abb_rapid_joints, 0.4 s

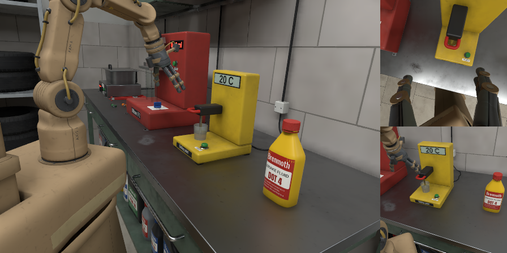R joints 24 5 98 -19 62 79, 381 -152 1135, 37 -20 -91, -49 -87 -1, 106, tips 0 -64 122, 10 63 123, -10 62 124. Torso joints 491. Camera -411 -453 1244, 92 25 -29, 28 -96 4
MoveAbsJ [24.2,4.5,97.8,-19.0,61.9,79.5], vmax, fine, tool0;
g_MoveTo 105.9;
Set_thumb [0.0,-63.7,121.9];
Set_index [9.7,62.9,123.3];
Set_middle [-9.7,62.0,123.6];
Set_torso [490.7];

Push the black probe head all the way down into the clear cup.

Stop;
